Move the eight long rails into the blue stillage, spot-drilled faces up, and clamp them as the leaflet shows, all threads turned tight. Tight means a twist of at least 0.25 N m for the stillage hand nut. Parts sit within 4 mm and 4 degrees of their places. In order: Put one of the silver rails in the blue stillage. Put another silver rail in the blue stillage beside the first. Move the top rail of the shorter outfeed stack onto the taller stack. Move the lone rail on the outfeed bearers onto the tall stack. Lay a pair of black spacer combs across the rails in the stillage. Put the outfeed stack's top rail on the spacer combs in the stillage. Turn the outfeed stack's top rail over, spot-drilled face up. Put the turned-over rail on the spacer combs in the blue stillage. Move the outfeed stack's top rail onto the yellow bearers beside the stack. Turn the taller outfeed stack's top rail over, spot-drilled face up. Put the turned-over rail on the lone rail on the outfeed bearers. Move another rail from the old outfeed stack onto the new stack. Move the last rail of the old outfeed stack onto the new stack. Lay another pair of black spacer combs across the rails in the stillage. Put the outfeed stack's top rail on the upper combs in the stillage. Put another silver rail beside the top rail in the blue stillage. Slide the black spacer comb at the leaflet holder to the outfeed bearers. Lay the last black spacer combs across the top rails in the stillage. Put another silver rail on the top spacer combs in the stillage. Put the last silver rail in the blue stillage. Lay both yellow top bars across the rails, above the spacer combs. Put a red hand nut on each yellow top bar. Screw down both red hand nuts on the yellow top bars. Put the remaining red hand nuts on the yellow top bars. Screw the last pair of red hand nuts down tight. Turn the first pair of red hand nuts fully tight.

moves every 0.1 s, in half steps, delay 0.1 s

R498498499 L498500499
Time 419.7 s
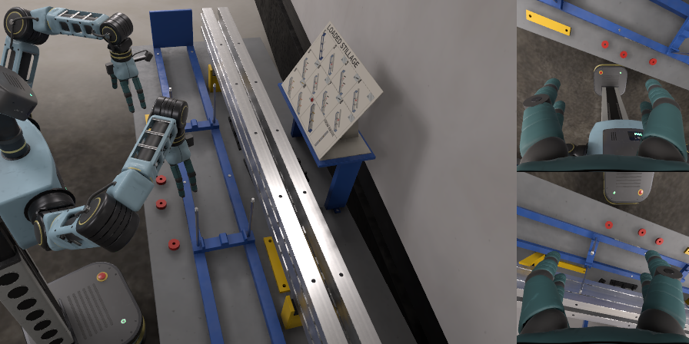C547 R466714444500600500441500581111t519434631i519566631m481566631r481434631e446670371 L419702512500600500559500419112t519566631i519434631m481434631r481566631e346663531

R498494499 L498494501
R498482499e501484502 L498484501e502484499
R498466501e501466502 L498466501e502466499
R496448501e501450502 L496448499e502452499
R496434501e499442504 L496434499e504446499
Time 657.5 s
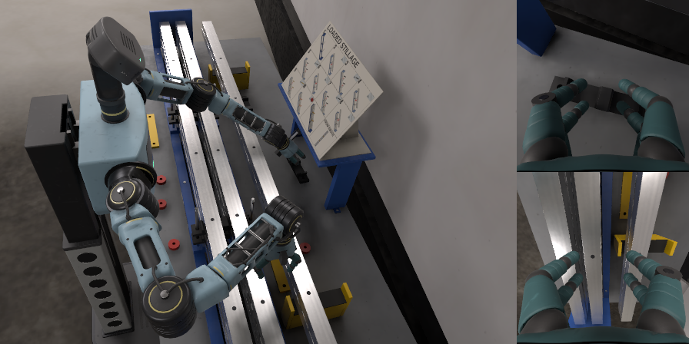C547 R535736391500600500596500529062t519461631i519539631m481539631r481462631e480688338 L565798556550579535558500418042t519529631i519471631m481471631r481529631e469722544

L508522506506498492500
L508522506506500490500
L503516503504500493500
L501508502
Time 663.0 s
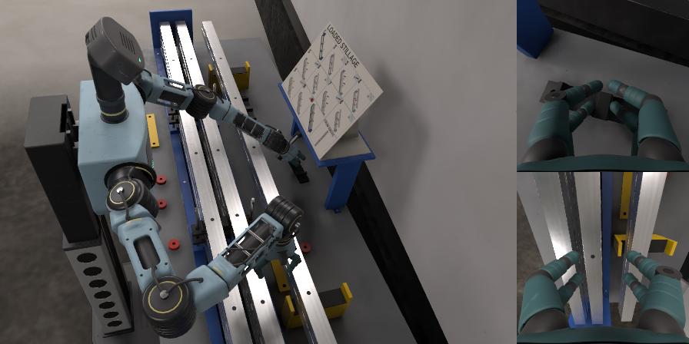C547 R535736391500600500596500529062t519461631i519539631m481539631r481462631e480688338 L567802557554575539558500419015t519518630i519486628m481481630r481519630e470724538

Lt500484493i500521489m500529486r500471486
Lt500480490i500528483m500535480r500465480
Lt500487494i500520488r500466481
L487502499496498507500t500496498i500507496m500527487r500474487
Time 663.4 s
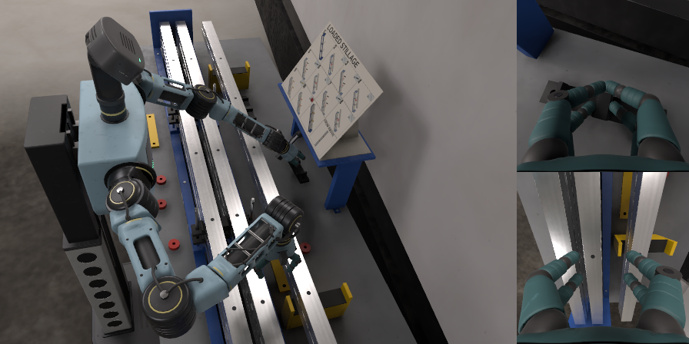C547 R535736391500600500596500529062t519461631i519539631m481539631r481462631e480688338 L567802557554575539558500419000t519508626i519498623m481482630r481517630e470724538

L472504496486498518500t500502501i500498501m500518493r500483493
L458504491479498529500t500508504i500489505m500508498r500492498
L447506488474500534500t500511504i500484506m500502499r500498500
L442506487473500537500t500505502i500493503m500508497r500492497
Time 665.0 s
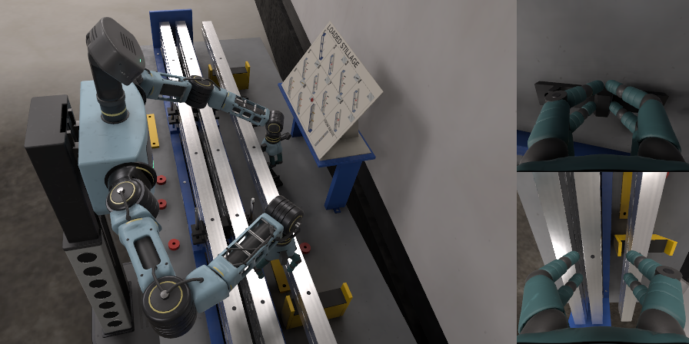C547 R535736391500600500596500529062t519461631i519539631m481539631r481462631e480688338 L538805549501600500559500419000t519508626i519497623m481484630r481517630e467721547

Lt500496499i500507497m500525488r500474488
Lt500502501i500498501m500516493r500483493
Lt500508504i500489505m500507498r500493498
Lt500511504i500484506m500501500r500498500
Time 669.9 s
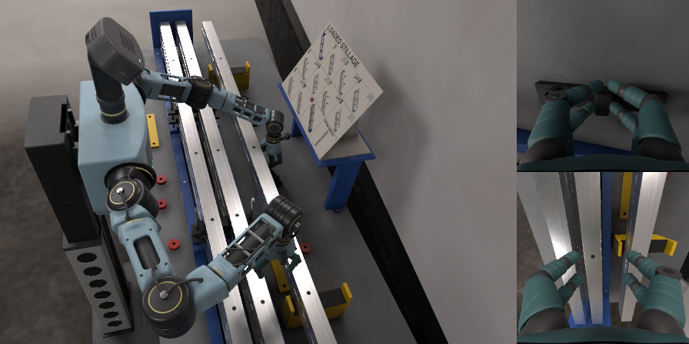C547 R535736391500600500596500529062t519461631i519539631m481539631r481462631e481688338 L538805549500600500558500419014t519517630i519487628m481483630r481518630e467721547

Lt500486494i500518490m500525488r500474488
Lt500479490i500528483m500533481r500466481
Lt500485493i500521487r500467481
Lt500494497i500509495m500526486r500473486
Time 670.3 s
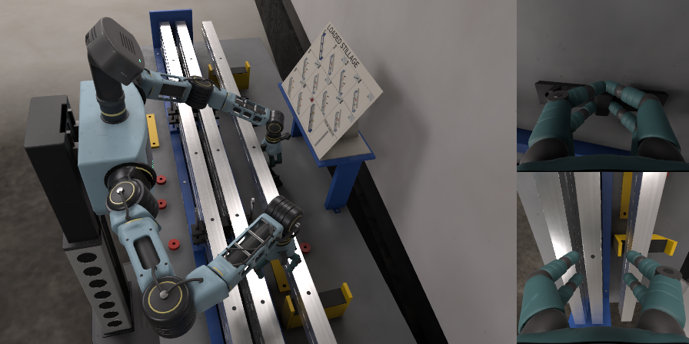C547 R535736391500600500596500529062t519461631i519539631m481539631r481462631e481688338 L538805549500600500558500419000t519508626i519497623m481484629r481516630e467721547

Lt500501500i500500501m500518492r500482492
Lt500507503i500491504m500508497r500491497
Lt500512504i500484506m500500501r500499500
Lt500507503i500489504m500504499r500496499
Lt500493497i500508496m500518492r500481492
Lt500481491i500526485m500531483r500469483
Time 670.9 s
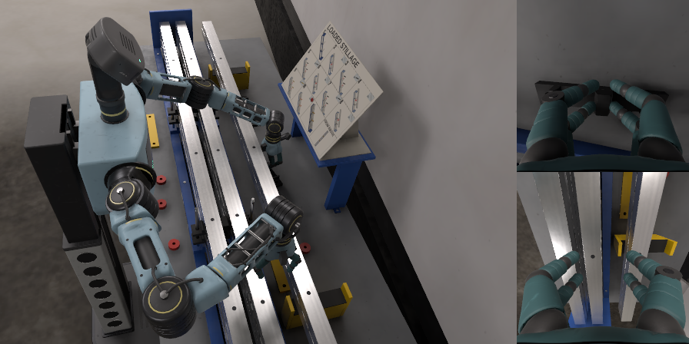C547 R535736391500600500596500529062t519461631i519539631m481539631r481462631e481688338 L538805549500600500558500419016t519518629i519486628m481483630r481517630e467721547

Lt500481491i500526485m500532482r500467481
Lt500491496i500514492m500530484r500469483
Lt500498500i500504498m500522490r500477490
Lt500504502i500496502m500513495r500487495
Lt500510504i500487506m500503500r500496500
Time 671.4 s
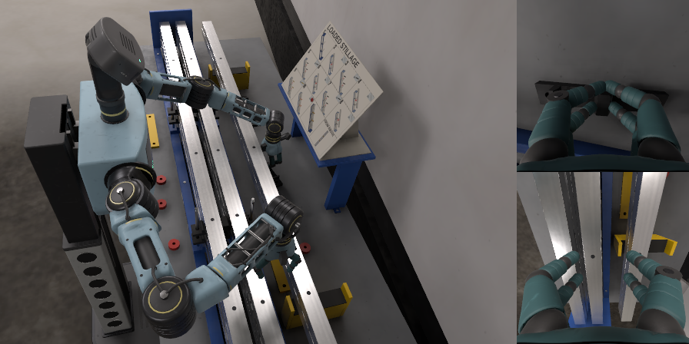C547 R535736391500600500596500529062t519461631i519539631m481539631r481462631e481688338 L538805549500600500558500419000t519510627i519496624m481484629r481516630e467721547

Lt500511504i500485506m500500501r500499500
Lt500501500i500498501m500511496r500488496
Lt500486494i500518491m500525488r500475488
Lt500479490i500528483m500533481r500467481
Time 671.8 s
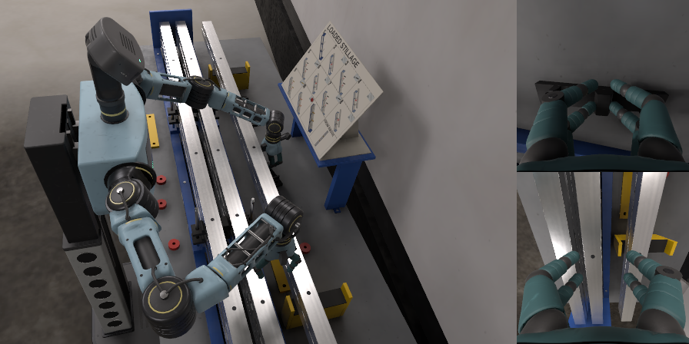C547 R535736391500600500596500529062t519461631i519539631m481539631r481462631e481688338 L538805549500600500558500419005t519512628i519492626m481484629r481516630e467721547

Lt500485493i500522487m500532482
Lt500494498i500509495m500526487r500473487
Lt500501501i500501500m500517493r500482493
Lt500504502i500495502m500512496r500487495
Lt500507502i500491503m500507497r500492497
Lt500513503i500483505m500498500r500502500
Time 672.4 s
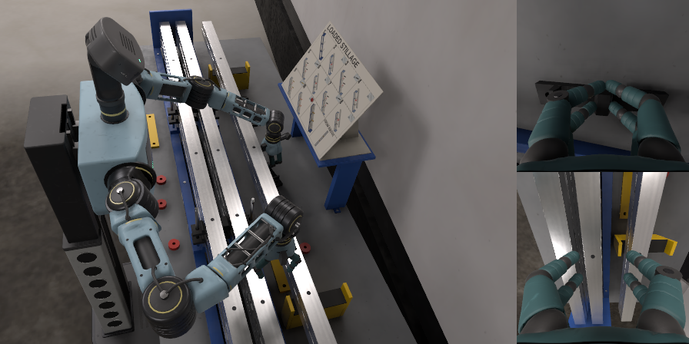C547 R535736391500600500596500529062t519461631i519539631m481539631r481462631e481688338 L538805549500600500558500419003t519512628i519493625m481484629r481517630e467721547

Lt500515503i500479505m500491501r500508501
Li500484504m500490502r500509502
Lm500490502r500509502
L496494501m500496501r500505501
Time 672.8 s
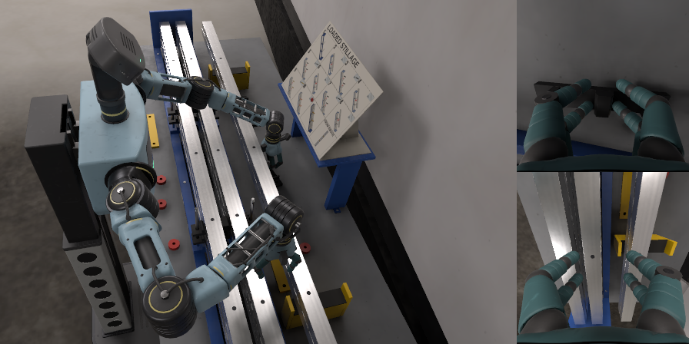C547 R536736391500600500596500529062t519461631i519539631m481539631r481462631e480688338 L538806549500600500558500419036t519527631i519474631m481475631r481525631e467721547

L494468502500502500500m500499500r500502500
L496438501500508500500
L508406506500526500500r500499500
L520392511500546500500t500499500i500501500
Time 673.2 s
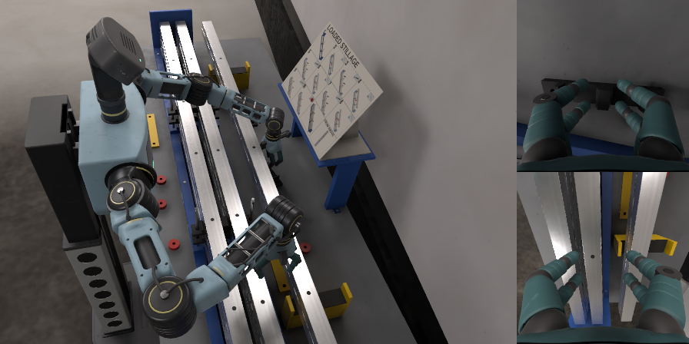C547 R535736391500600500596500529062t519461631i519539631m481539631r481462631e480688338 L538798549500600500555500416038t519527631i519473631m481474631r481527631e465719551

L522404511498560501500
L517428508498568501500
L506456507500568500500e509476504
L499474504500570500500e505478505
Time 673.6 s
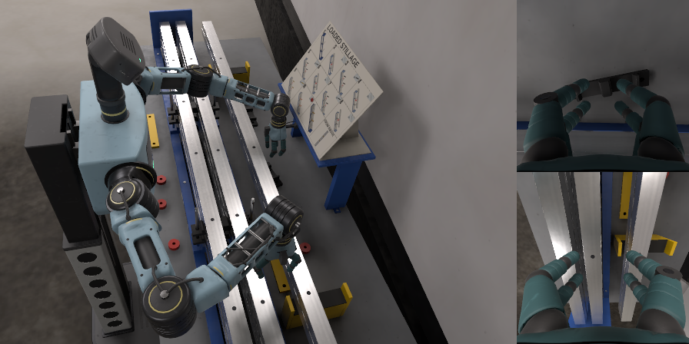C547 R535736391500600500596500529062t519461631i519539631m481539631r481462631e480688338 L542784550500600500521500402036t519526631i519474631m481474631r481526631e466713553

L497482503500568500500e503486503
L496486501500568500500e502492501
L496486501500568500500
L496488501500568500500
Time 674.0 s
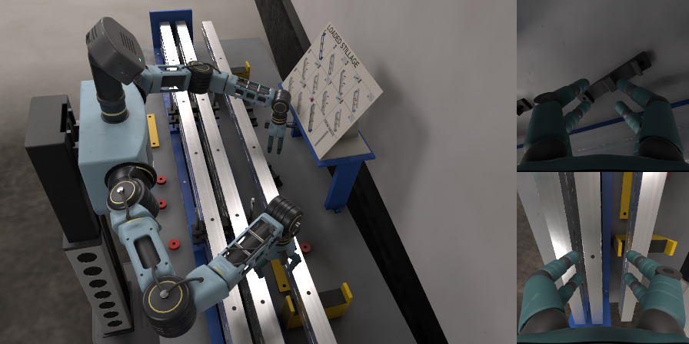C547 R535736391500600500596500529062t519461631i519539631m481539631r481462631e480688338 L541782551500600500482500402036t519526631i519474631m481474631r481526631e466711555

L494488502500570500500
L494488502500570500500
L495488504500568500500
L497488503500568500500
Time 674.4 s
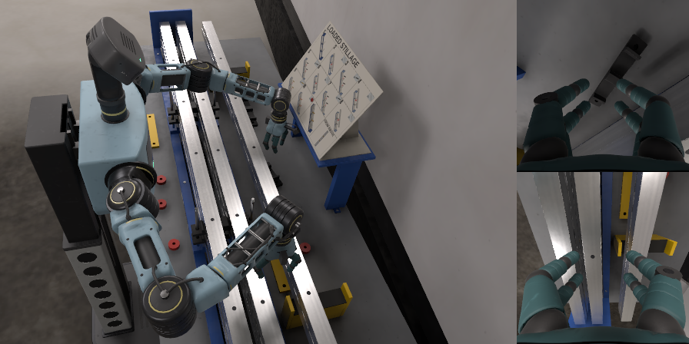C547 R535736391500600500596500529062t519461631i519539631m481539631r481462631e480688338 L541780551500600500445500416036t519526631i519474631m481474631r481526631e465710556

L497488503500568500500
L496486501500568500500
L496486501500568500500
L492480500500566500500e500484508
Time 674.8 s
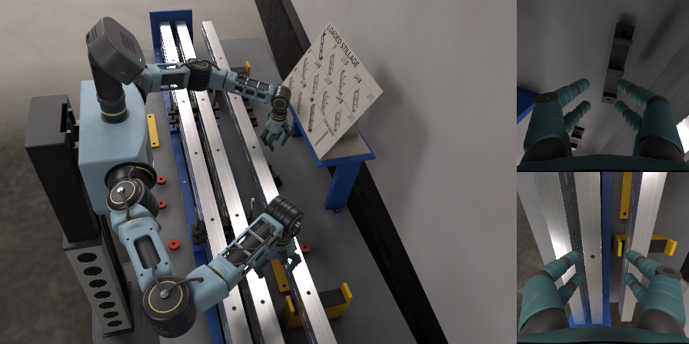C547 R535736391500600500596500529062t519461631i519539631m481539631r481462631e480688338 L541778551500600500417500444036t519526631i519474631m481474631r481526631e465709556

L479458500498558501500
L462428498498544501500
L445400497500528500500
L434384496
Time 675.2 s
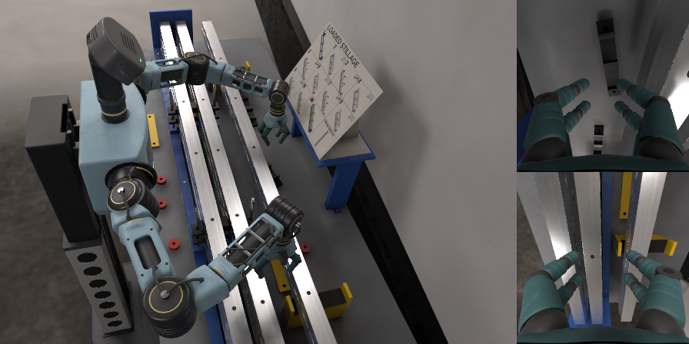C547 R536736391500600500596500529062t519461631i519539631m481539631r481462631e480688338 L536768551501600500405501470036t519526631i519474631m481474631r481526631e460705563

L430376495
L427376498
L416390505
L403406517
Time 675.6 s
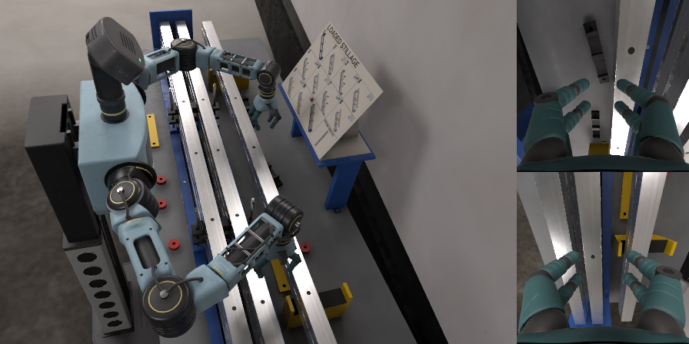C547 R535736391500600500596500529062t519461631i519539631m481539631r481462631e480688338 L525749551502600501404502472036t519526631i519474631m481474631r481526631e450698571

L386434532e403470546
L373456544
L367472552
L366478555
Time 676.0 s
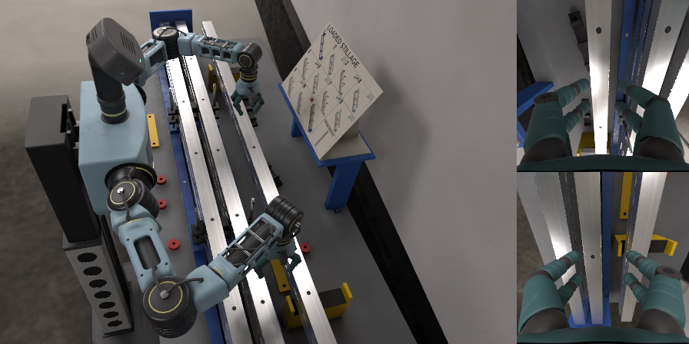C547 R535736391500600500596500529062t519461631i519539631m481539631r481462631e480688338 L506740557502600501404502472036t519526631i519474631m481474631r481526631e432694579

L368480554
L377482549
L408488534
L445492520
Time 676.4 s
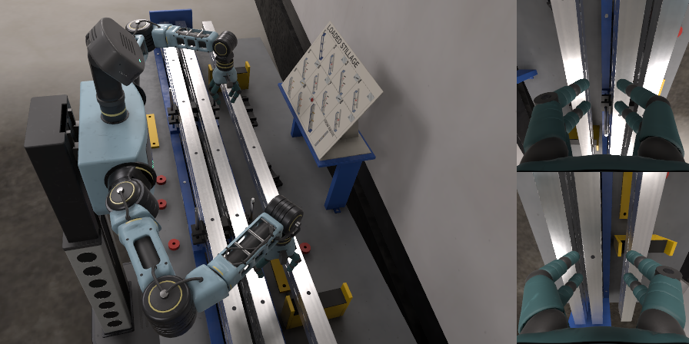C547 R535736391500600500596500529062t519461631i519539631m481539631r481462631e481688338 L486737565502600500404502472036t519526631i519474631m481474631r481526631e411691581

hold
hold
hold
hold
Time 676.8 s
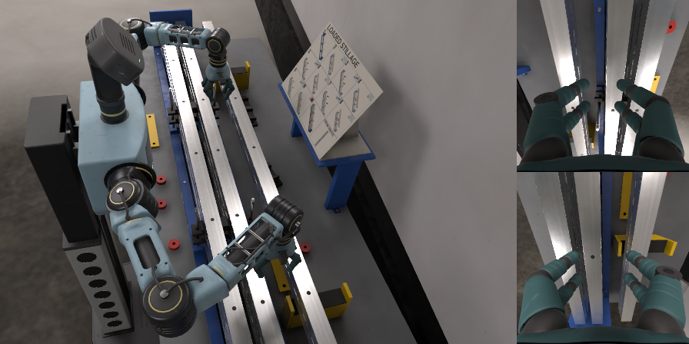C547 R536736391500600500596500529062t519461631i519539631m481539631r481462631e481688338 L484736566500600500404500472036t519526631i519474631m481474631r481526631e408691580

hold
B500502500
B500508500
B500516500
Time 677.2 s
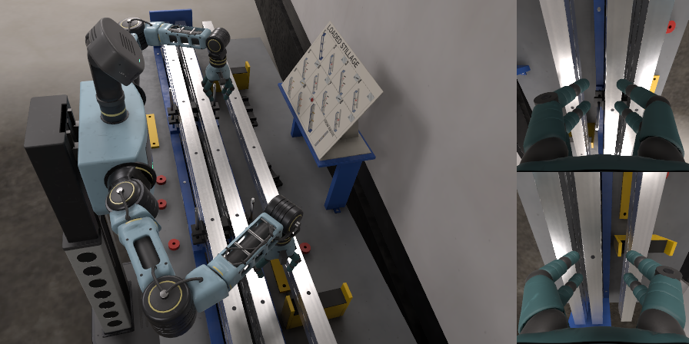C547 R535736392500600500596500529062t519461631i519539631m481539631r481462631e480688339 L483736566500600500404500471036t519526631i519474631m481474631r481526631e408691581

B500526500
B500534500
B500542500
B500549500
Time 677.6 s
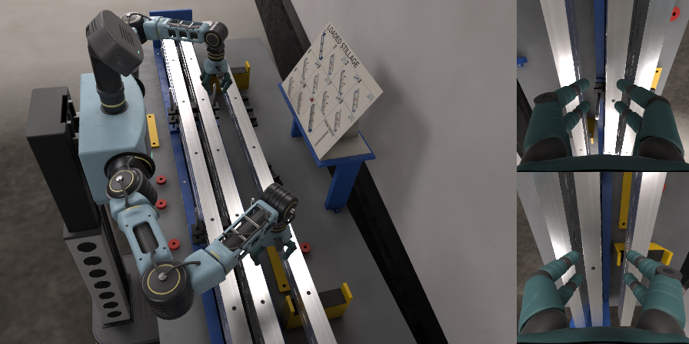C547 R531736405500600500596500529062t519461631i519539631m481539631r481462631e477688352 L479736580500600500404500471036t519526631i519474631m481474631r481526631e404691594

B500555500
B499560500
L497500503 B499564500
B500567500
